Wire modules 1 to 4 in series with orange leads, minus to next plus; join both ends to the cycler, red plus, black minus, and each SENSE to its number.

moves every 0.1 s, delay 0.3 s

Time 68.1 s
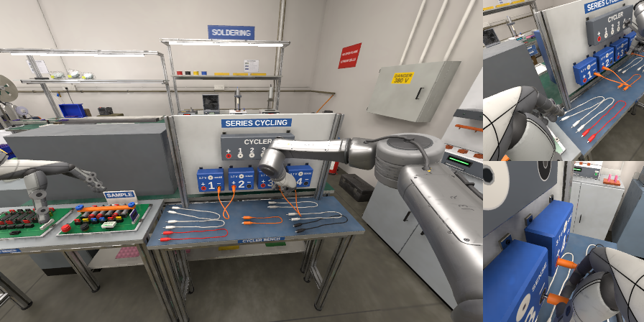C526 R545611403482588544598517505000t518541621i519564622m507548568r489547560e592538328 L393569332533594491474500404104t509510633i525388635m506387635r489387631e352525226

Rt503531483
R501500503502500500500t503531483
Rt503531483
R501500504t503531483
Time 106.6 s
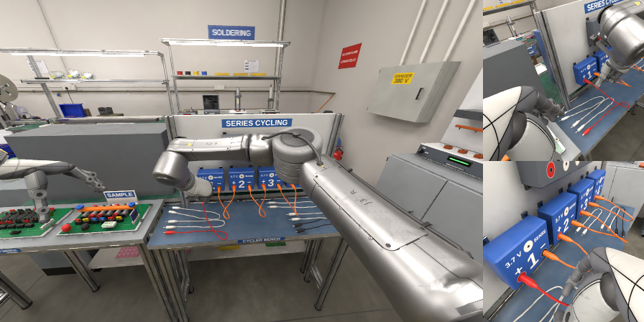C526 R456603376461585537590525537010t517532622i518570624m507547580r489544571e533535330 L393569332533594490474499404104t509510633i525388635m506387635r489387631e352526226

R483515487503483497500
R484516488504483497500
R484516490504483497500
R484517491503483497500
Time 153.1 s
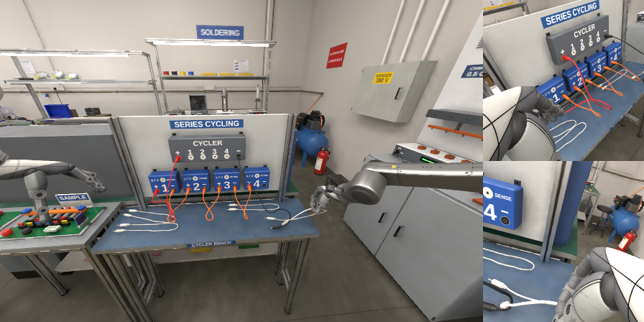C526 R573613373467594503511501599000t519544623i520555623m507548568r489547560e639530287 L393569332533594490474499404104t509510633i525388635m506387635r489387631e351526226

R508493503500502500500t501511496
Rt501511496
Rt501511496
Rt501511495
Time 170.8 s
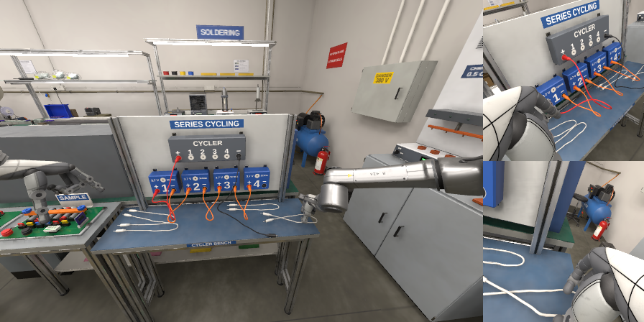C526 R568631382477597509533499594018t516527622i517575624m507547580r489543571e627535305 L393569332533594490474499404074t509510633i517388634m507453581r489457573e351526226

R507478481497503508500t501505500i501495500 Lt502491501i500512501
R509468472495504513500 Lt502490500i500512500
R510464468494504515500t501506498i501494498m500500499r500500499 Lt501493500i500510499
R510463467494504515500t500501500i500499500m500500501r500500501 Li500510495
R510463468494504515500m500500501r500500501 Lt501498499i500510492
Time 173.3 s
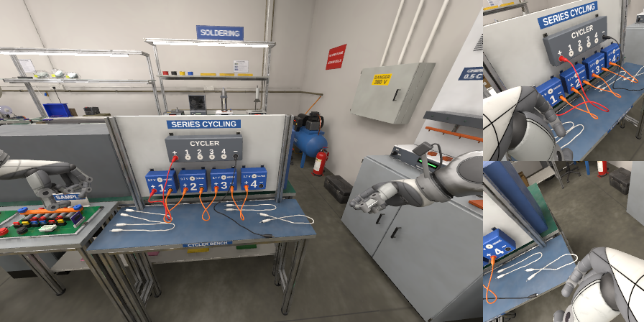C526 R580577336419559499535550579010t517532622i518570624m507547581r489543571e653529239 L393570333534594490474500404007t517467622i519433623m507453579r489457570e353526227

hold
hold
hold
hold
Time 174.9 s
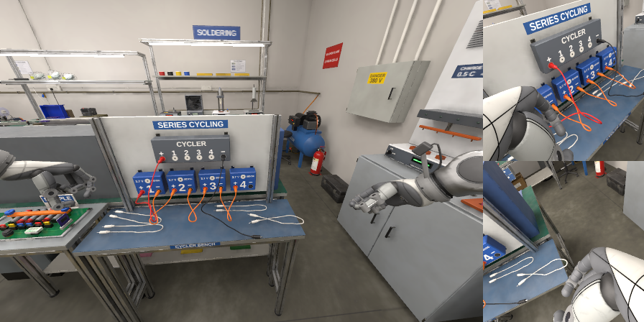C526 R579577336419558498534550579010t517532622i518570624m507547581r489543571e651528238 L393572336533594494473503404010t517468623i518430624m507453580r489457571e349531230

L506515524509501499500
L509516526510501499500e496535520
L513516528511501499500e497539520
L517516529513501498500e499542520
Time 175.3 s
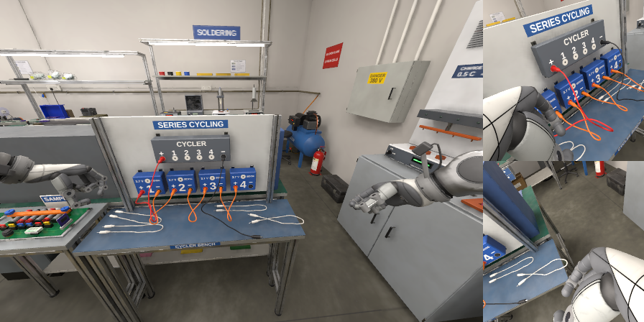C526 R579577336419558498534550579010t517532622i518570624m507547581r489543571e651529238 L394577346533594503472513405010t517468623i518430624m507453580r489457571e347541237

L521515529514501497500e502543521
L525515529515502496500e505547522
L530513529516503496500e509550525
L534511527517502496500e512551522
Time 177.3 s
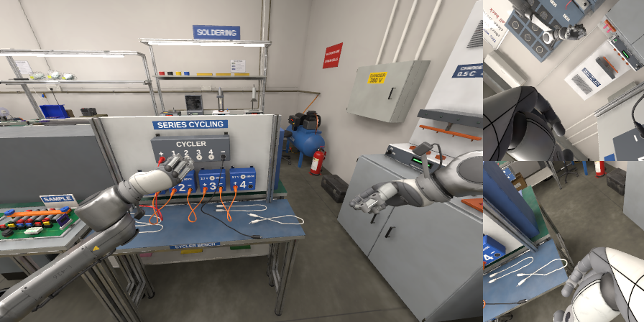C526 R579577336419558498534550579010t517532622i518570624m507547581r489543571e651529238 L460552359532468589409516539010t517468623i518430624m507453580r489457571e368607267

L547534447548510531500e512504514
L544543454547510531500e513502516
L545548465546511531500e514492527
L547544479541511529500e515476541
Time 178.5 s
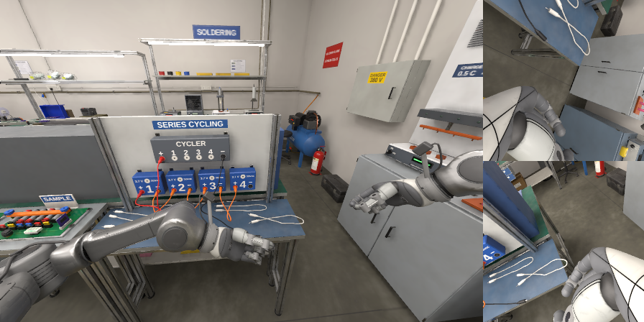C526 R579577336419558498534550579010t517532622i518570624m507547581r489543571e650529238 L522593315596498471483414452010t517468623i518430624m507453580r489457571e387590301

L496521522526508518500e519456518
L493517523524507517500e517462513
Re500498502 L491513524522507517500e516464510
L490510524521507516500e517466510
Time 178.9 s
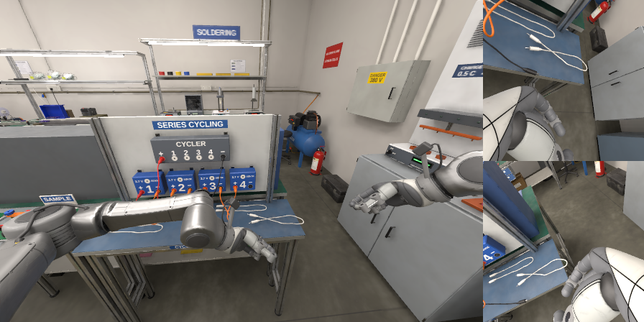C526 R579577336419558498534550579010t517532622i518570624m507547581r489543571e650528238 L524608322585540466497439421010t517468623i518430624m507453580r489457571e394571313

L490507524519506514500e515470507
L490502523517505512500e514472505
L489501520515504511500e510476503
L490500518513503510500e511480503
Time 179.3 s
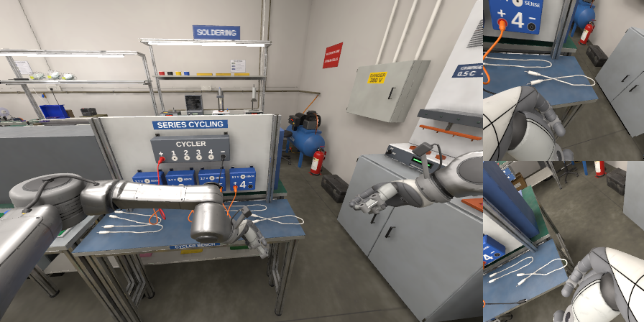C526 R579577336419558498534550579010t517532622i518570624m507547581r489543571e650528238 L519617335566572478497472404010t517468623i518430624m507453580r489457571e402552318

L492499515510503508500e509484502
L493498512508502506500e507487501
L494498508506501505500
L497497504504501503500
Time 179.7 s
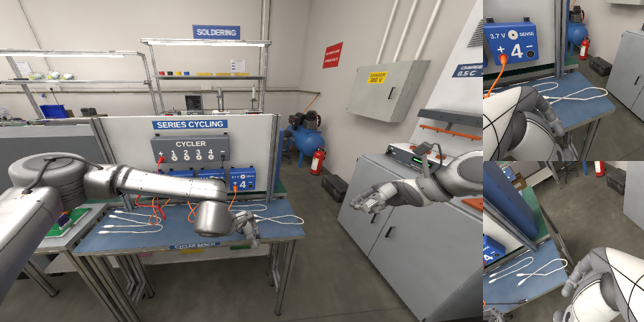C526 R579578336419558498534550579010t517532622i518570624m507547581r489543571e650529238 L515619345552585491494493400010t517468623i518430624m507453580r489457571e406543319

L498498501
L499499500
hold
hold
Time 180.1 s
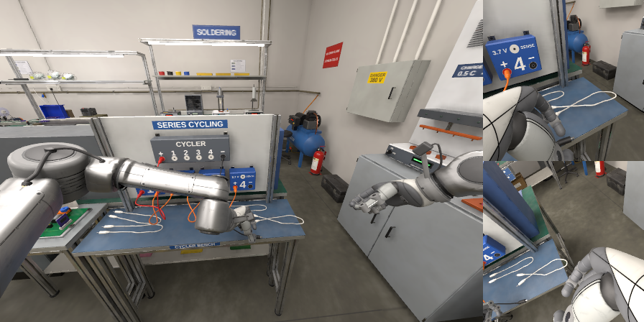C526 R579577336419558498534550579010t517532622i518570624m507547581r489543571e650528238 L513618349547588496492500400010t517468623i518430624m507453580r489457571e407540319

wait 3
L498500499
hold
L498499499
hold
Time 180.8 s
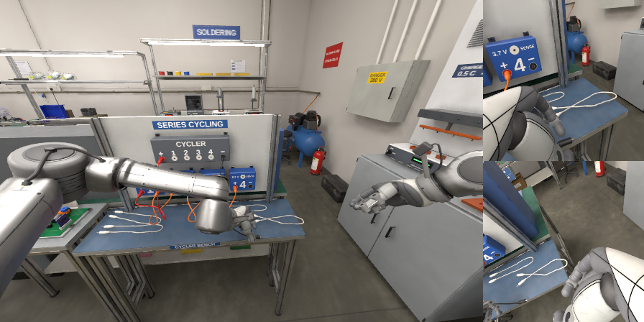C526 R579577336419558498534550579010t517532622i518570624m507547581r489543571e650528238 L513618349547588496492500400010t517468623i518430624m507453580r489457571e407540319

hold
L498514504
L495529510
L494533518
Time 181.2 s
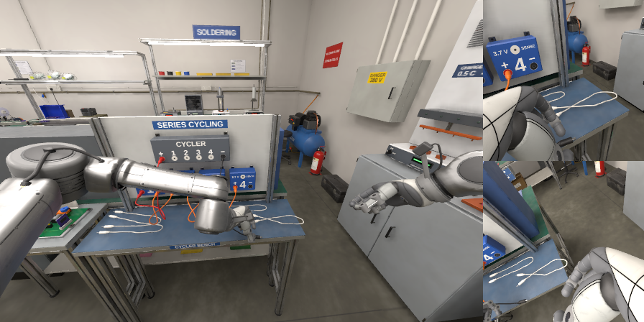C526 R579577336419558498534550579010t517532622i518570624m507547581r489543571e650528238 L512618349547588496492500400010t517468623i518430624m507453580r489457571e406540319

L494530525
L495522528501499500500
L496514526e510505504
L498506516e508500503
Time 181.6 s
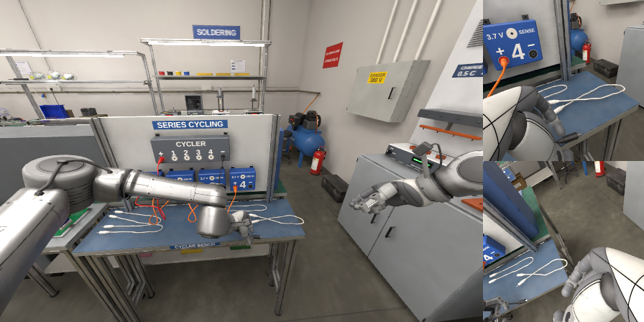C526 R579577336419558498534550579010t517532622i518570624m507547581r489543571e650528238 L511630355547588496492499400010t517468623i518430624m507453580r489457571e407547319

Le503500501
hold
hold
L506506497500499501500
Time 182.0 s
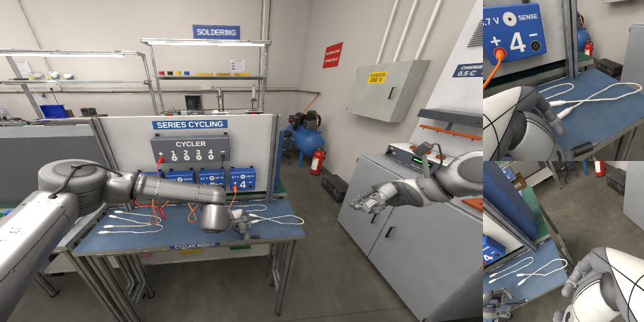C526 R579577336419558498534550579010t517532622i518570624m507547581r489543571e650528238 L510636365547588496492500400010t517468623i518430624m507453580r489457571e410551321

L513513496
L513514496500499500500
L508511498
L503510498
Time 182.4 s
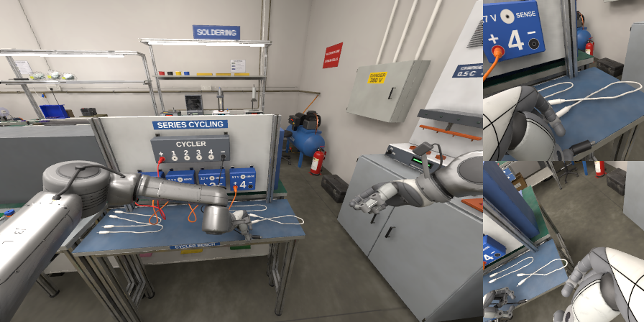C526 R579577336419558498534550579010t517532622i518570624m507547581r489543571e650528238 L513639364546589497493500400010t517468623i518430624m507453580r489457571e413553322

L500508499
L500504499
Li500499500
hold
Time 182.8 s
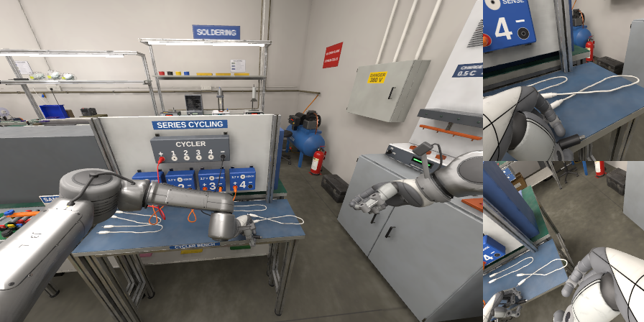C526 R579577336419558498534550579010t517532622i518570624m507547581r489543571e650528238 L515643364546588497494500400010t517468623i518431624m507453580r489457571e415558323

hold
L499502498t501496500i500502501
Lt501494500i500503501
Lt501494500
Lt501494500i500504501
L500502498t501494500i500504501
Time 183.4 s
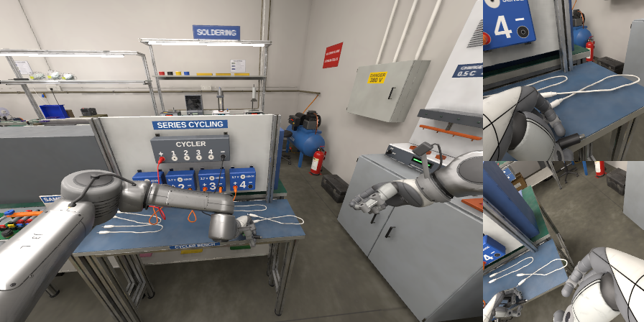C526 R579577336419558498534550579010t517532622i518570624m507547581r489543571e650528238 L515644364546589497494500400009t517467623i518431623m507453580r489457571e415558323

Lt500496499i500502500
Lt501489495i501509496m500500497r500500498
Lt502481491i503516491r500500497
Lt502479490i504518490m500500496r500500497
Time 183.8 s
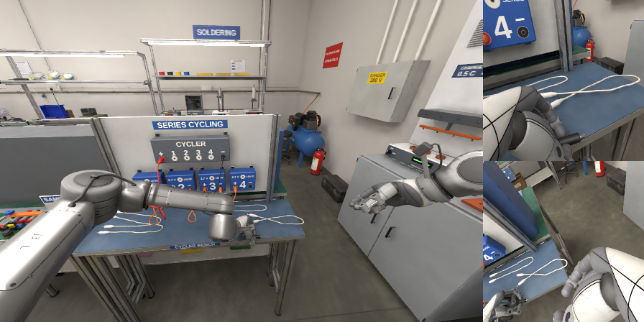C526 R579577336419558498534550579010t517532622i518570624m507547581r489543571e650528238 L515643364546589497494500400001t518461623i519435623m507453580r489457571e415558323

Lt502480491i504518491m500500497r500500497
L499498499t502480491m500500497r500500497
L499494499t502481492m500500497r500500497
L500493490500497499500t502481492m500500497r500499497
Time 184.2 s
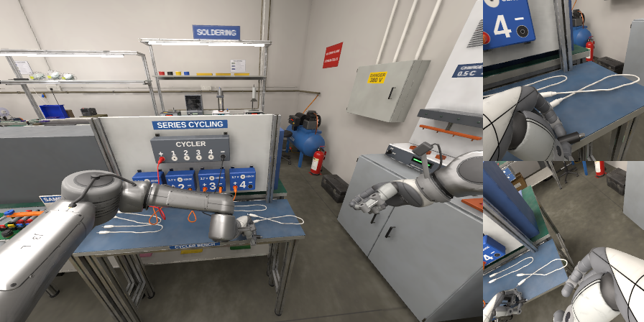C526 R579577336419558498534550579010t517532622i518570624m507547581r489543571e650528238 L515644364546589497494500400000t518459622i520436622m507453577r489457569e415559323

L501493478499493499500t501487495i502513495m500500497r500499497
L502493473498488498500t501489496i502510496m500500497r500499497
L503491474498484498500t501490496i502509496m500500497r500499497
L505486480498482498500t501488495i502512494m500500497
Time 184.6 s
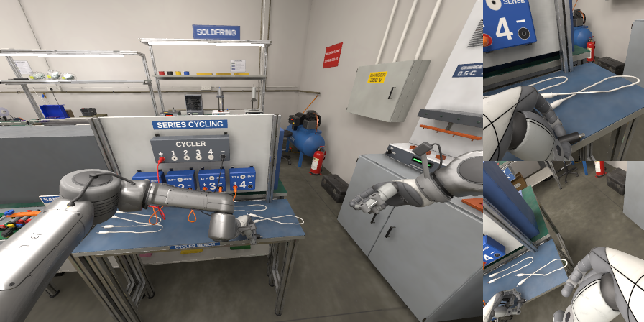C526 R579577336419558498534550579010t517532622i518570624m507547581r489543571e650528238 L515642361547588498497499400000t518459622i519436622m507453573r489456564e414559322

L507481489498482498500t501486494i502514493m500499498r500499498
L508478498497482498500t501484493i503516492r500498499
L508477506497482498500t502482492i504518491m500498499r500499499
L507478512498482499500t502480491i504519490
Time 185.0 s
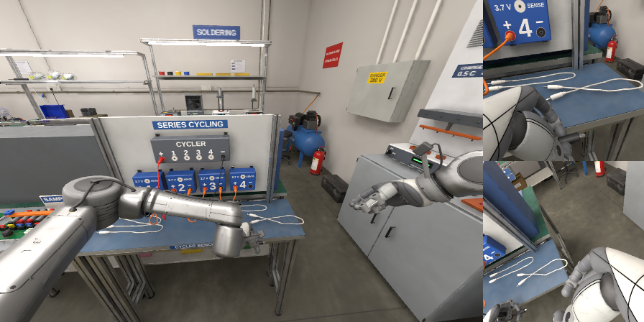C526 R579577336419558498534550579010t517532622i518570624m507547581r489543571e650528238 L517638352549587506518497402000t518459622i519435623m507453569r489455561e416562323

L506480514498482499500t502481491
L505481516498482498500t502480491i496518489
L504482517498481498500t502479491
L504482518498482498500t502479491
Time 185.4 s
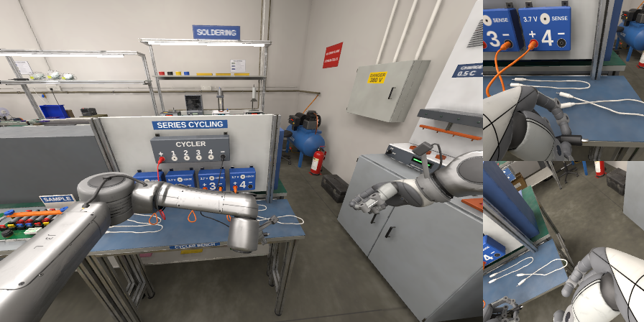C526 R579577336419558498534550579010t517532622i518570624m507547581r489543571e650528238 L520629355549586516544492410000t518459622i527437623m507451568r489453560e424560325

L504483518498482498500t502479491
L503484519498482498500t502479491
L502484519498482498500t502479491
L501485520498482498500t502479491
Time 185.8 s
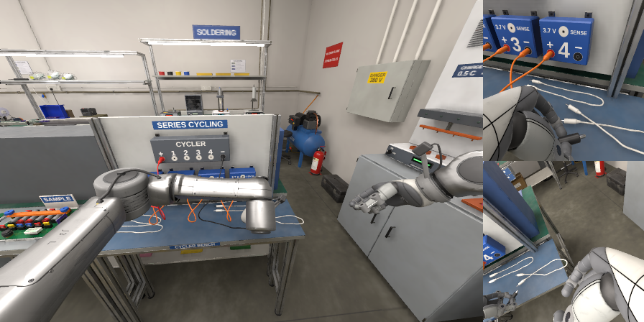C526 R579577336419558498534550579010t517532622i518570624m507547581r489543571e650528238 L522621363545585526566487426000t518459622i520436623m507451568r489453560e433558326

L500486521498482498500t502479491
L498487521498482498500t502479490
L496488521498482498500t502479490
L494491522498481498500t502480491
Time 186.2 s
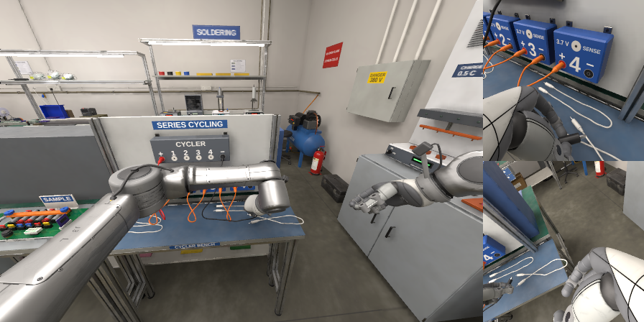C526 R579577336419558498534550579010t517532622i518570624m507547581r489543571e650528238 L523615372539585534584482448000t518459622i520436623m507451568r489453560e442556326

L491494522499482498500t502480491
L489496521499482498500t502480491
L486499520498482498500t502480491
L485501519498484498500t502480491
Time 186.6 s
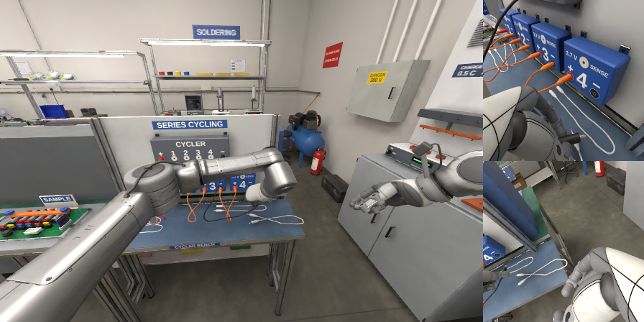C526 R579577336419558498534550579010t517532622i518570624m507547581r489543571e650528238 L521610384530586542595478478000t518459622i520436623m507451568r489453560e452554326

L485503517499486498500t502480491
L489502511500491499500t502480491
L495500503t502480491
Lt502483493i502516491
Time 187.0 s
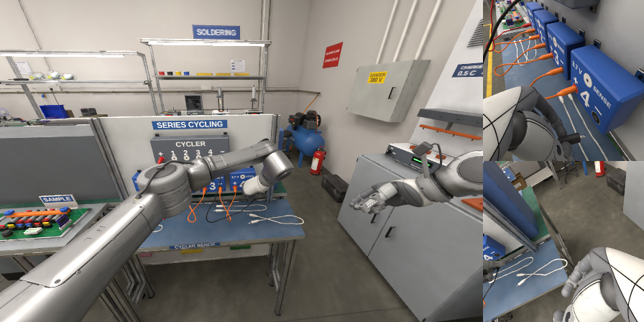C526 R579577336419558498534550579010t517532622i518570624m507547581r489543571e650528238 L515610393521587545597475503000t518459622i520436623m507451568r489453560e459555325

L499499499t501489496i501511495m500500499
Lt501491497i501509496
Lt501491497i502509496
Lm500500501
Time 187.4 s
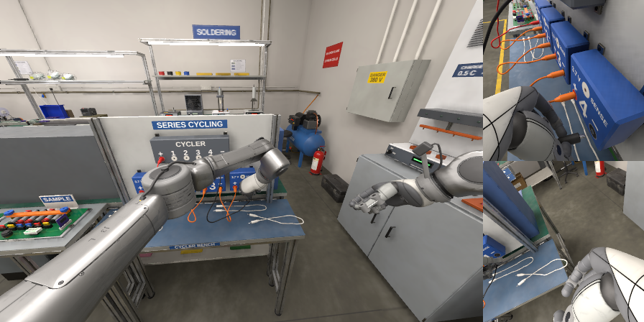C526 R579577336419558498534550579010t517532622i518570624m507547581r489543571e650528238 L513611396519587546596474508000t518459622i519436623m507451568r489453560e459555325

hold
L498498500500499500500t502488495i502511494
L498496504499496500500t502488495i502512494
L499496506499495500500t502488495
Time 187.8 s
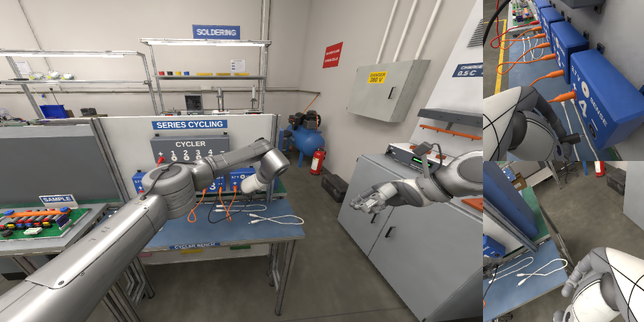C526 R579577336419558498534550579010t517532622i518570624m507547581r489543571e650528238 L513611396519587546596474508000t518460623i519436623m507451567r489453560e460555325

L499497505t502487495i502513494
L498498504t502486495
L498499502t502488495i502512494
L499499501502500500500t502488495
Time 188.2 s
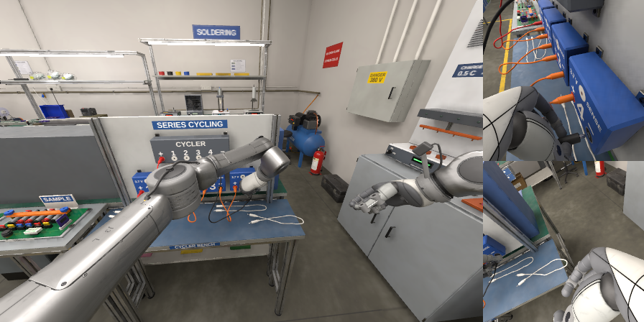C526 R579577336419558498534550579010t517532622i518570624m507547581r489543571e650528238 L513610398517587546596474513000t518459622i519436623m507451568r489453560e463554324

L499500501502499500500t502485494i503514493
L499500501502499500500t502483493i503517491
L499500501t502480491i503519489
L498500502501500500500t503478490i503521487
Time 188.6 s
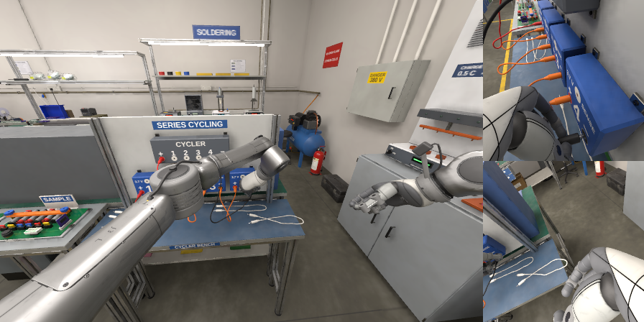C526 R579577336419558498534550579010t517532622i518570624m507547581r489543571e650528238 L513610399517587547596474513000t518459622i519436623m507451568r489453560e465554324

L498500502501500500500t503476488i504523486
L498500502t503475487i504524485
L498500503t503475488
Lt503475488
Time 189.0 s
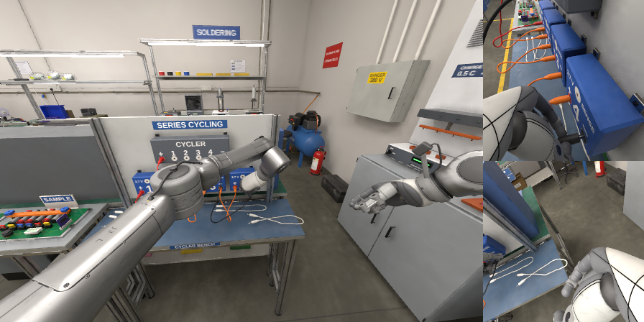C526 R579577336419558498534550579010t517532622i518570624m507547581r489543571e650528238 L513610400516586549596474513000t518459622i519436623m507451568r489453560e465554324

L498500503t503475489
L498500503t503475488
L498500503t503475488
L498500504t503475488
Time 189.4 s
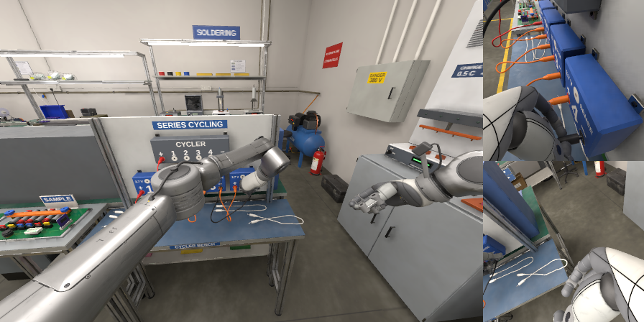C526 R579577336419558498534550579010t517532622i518570624m507547581r489543571e650528238 L513610401516586549596474513000t518459622i520436622m507451568r489453560e465554324

Lt503475488
Lt503475488
Lt503475488
Lt503475488
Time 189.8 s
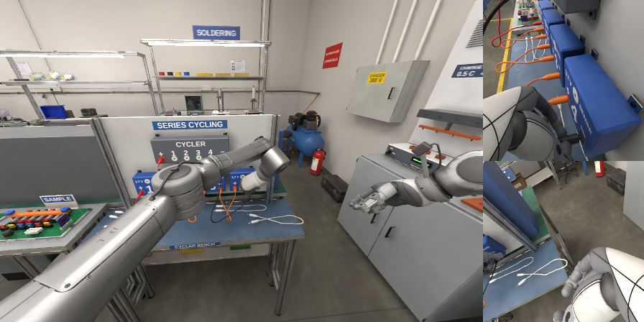C526 R579577336419558499534550579010t517532622i518570624m507547581r489543571e650528239 L513610401516586549596474513000t518458622i520436622m507451568r489453560e466555324

L498500502t502485494i502515492
L499500500t500497499i500503499
L499500499t500501500i501500500
L499500498i501500500
L499500497i501500500
L499502495499500500500t500500499i500499500
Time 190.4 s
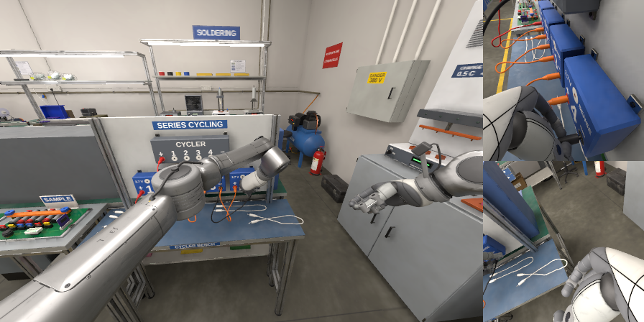C526 R579577336419558498534550579010t517532622i518570624m507547581r489543571e650528238 L513610401516586549596474513001t518460622i519435623m507451568r489453560e465554324

L499503493498501499500t500502499i500497499
L500503491497501499500
L499503492t500502500
L499501496499500500500t499503501i499500501m500501504r500502504
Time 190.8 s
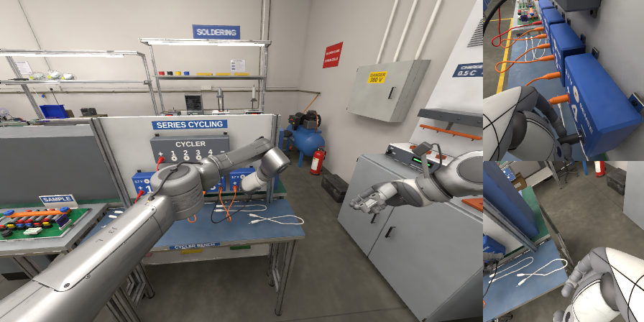C526 R579577336419558498534550579010t517532622i518570624m507547581r489543571e650528238 L513611400516586549596474513002t518461622i520434623m507451568r489453560e465555323

Lt499503501m500502508r500501505
Li499501501m500502508r500501507
Lt500502500m500501507r500501506
L498499498t501498500i500501500m500500505r500502506
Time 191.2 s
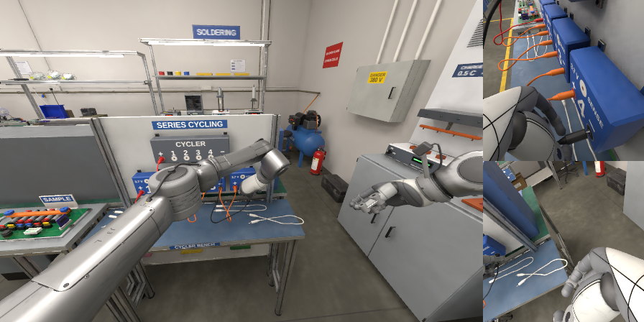C526 R579577336419558498534550579010t517532622i518570624m507547581r489543571e650528238 L513613397517587546596474513006t517463621i519431622m507451569r489454561e463556324

L498499497t501496500i500504500r500501504
L498499497499500500500
Lt500496500i500504500
L499499498500500500500t501496500i501504500
